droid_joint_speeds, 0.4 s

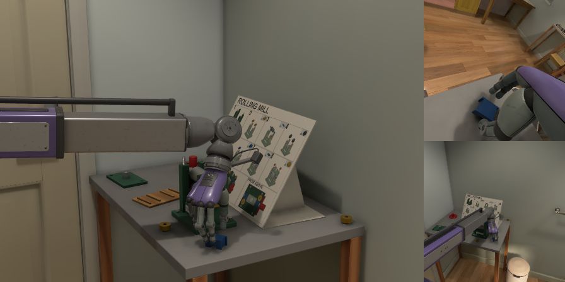R joints 5 86 246 -26 -107 135, 715 -144 38, 10 -1 -99, -78 -62 -7, 49, tips 15 15 122, 24 79 123, 7 79 123, -8 32 78, -18 32 70. Torso joints 618. Base. Camera 265 -1266 555, 36 90 -25, 93 -37 -1

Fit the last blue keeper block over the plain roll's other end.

[0.00, -0.04, 0.004, 0.01, 0.04, 0.02, 0.61, 0.000, 0.004, 0.000, 0.000, -0.016, 0.000, 0.000, -0.016, 0.000, 0.000, 0.000, 0.000, 0.000, 0.000, 0.000, 0.000, 0.000, 0.000, 0.000]
